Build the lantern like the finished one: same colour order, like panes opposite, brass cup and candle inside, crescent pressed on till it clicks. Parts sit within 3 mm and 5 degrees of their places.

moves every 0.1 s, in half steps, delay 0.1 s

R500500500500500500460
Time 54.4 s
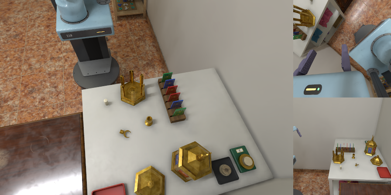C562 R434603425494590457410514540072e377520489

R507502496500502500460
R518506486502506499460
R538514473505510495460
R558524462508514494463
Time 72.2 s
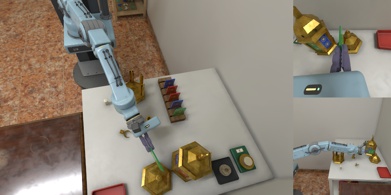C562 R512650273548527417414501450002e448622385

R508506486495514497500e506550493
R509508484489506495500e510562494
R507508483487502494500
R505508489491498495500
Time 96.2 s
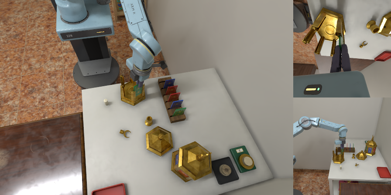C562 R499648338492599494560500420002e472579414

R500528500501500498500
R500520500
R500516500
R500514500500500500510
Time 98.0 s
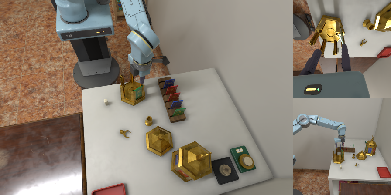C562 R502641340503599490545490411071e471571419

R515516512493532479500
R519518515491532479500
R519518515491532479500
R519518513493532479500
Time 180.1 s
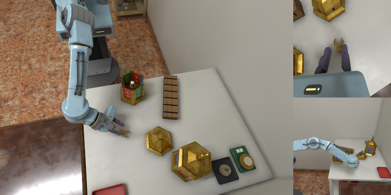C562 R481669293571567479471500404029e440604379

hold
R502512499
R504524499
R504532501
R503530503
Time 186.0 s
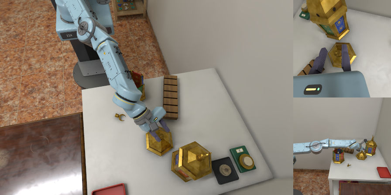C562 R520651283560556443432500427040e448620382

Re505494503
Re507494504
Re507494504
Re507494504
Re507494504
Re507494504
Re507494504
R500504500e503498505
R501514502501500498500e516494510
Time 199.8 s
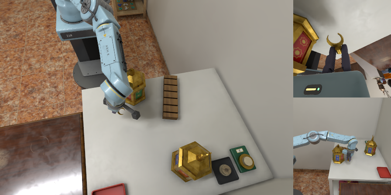C562 R474657315487599501470497405015e458596392

R513450520481508472500
R517466523479510471500
R517470523479510470500
R515474521479510470500
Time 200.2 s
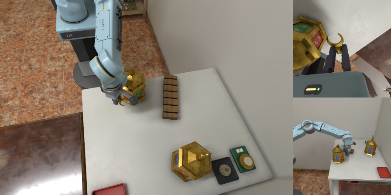C562 R477648319506599489463491407015e463581402

R513474522477510469500
R515474523479510470500
R515474523479510470500
R515474521479508470500e493450540
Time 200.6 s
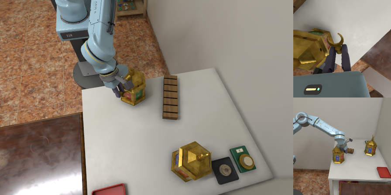C562 R481642324529591470453486413015e464565415

R515472523479508470500
R513472520477510469500
R513472522477510469500
R513472522479508470500
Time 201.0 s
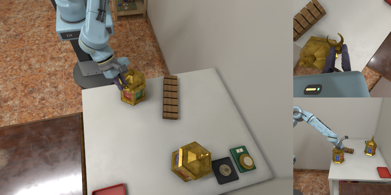C562 R483636329546576454443485419015e460555422

R513470522479510470500
R513470520479510471500
R515470523477510469500
R511468522477510469500
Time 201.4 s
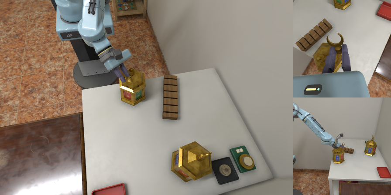C562 R486630334557556440434487426015e459550428

R509468521477510469500
R511468522477510469500
R511470522477510469500
R511470522477510469500e520510518
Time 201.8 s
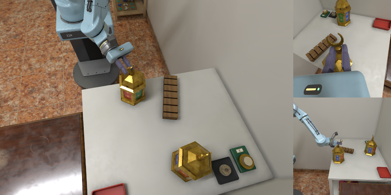C562 R488623339562531428427491433015e462549433

R509470521477510469500
R508478523477510469500
R506492522479510471500
R506516516485506479500
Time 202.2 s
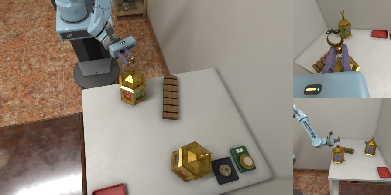C562 R490619344561508421421497438015e465551435

R502538507
R501536498
R501518498
hold
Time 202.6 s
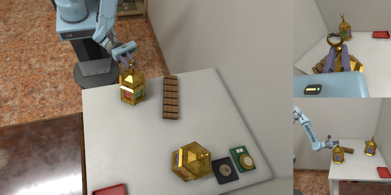C562 R490625345560500420420500440015e470558432

hold
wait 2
R500504500
R500510500502500499500
R501512498504500499500
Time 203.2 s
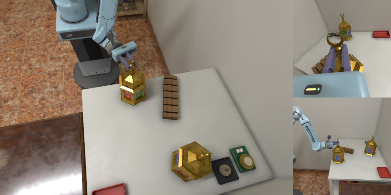C562 R490626345560501420420500440015e470559431

R501512498
R500512500
R500512500
R500510500
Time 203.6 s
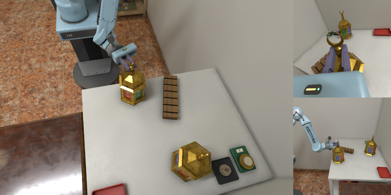C562 R490628345560502420420501440015e471560430

R500512500
R500512500
R500510500
hold
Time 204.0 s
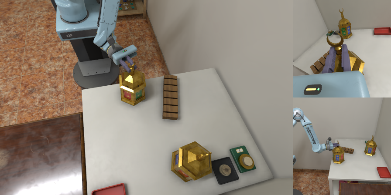C562 R490630345560501420420501440015e472562429

R500500500
hold
hold
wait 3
R500500500500500500510
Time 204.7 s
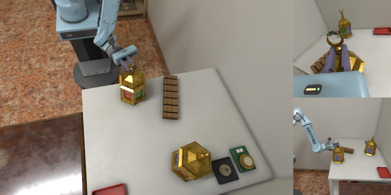C562 R490630345560502420420501440015e471562429

R500500500500500500509
hold
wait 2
R498500499
R496500499
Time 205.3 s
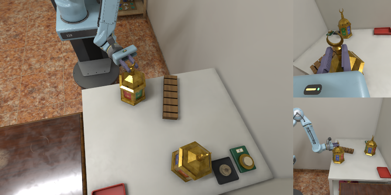C562 R490630345560502420420501440025e471562429

R488500505
R483498516
R492484523
R506470524
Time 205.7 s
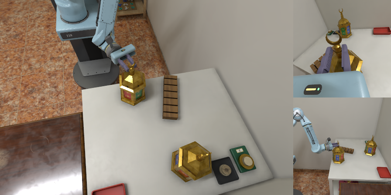C562 R488630347560502420420501440025e470559430

R514464516498500501500
R516468509
R514480502498500499500
hold
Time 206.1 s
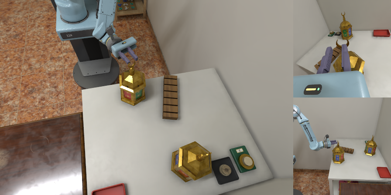C562 R491622350560501420420500440025e469555436

R501498498
hold
R500500500
hold
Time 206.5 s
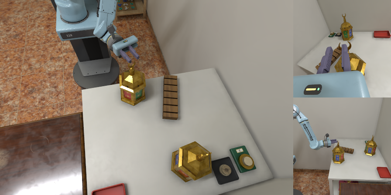C562 R491622350560500420420500440025e469555436

hold
hold
R506500491
R513500483
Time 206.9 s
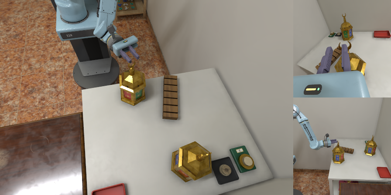C562 R492622349560500420420500440025e469555436

R513502483
R510504486
R506508493
R502514499
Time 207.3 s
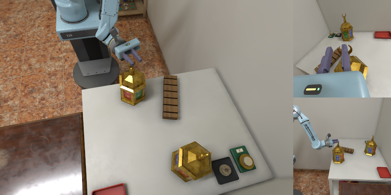C562 R494623346560500420420500440025e470556435

R500518500
R502524501
R503528503
R503532503
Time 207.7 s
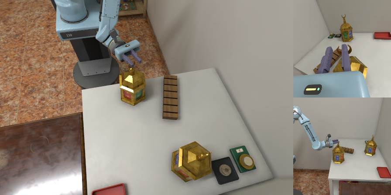C562 R493623346560498420420499440025e471559433

R503534503
hold
hold
R505522503
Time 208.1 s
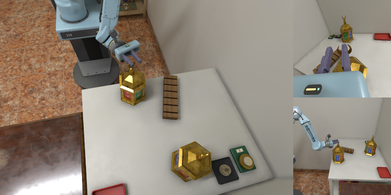C562 R493623346560497420420499440025e472559433

R505512503
R505504503
R505500503
R505498503
